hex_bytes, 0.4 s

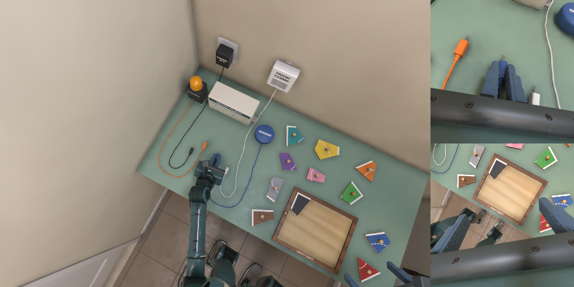R 399 709 -172, -11 90 42, 97 1 23, 110. L 1 1024 192, 30 59 75, 93 0 -37, 12. Base. Camera 1044, -1 97 24, 100 1 0

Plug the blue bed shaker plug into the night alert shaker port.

800800800800800800000AC77019067BB800830FFF800800800
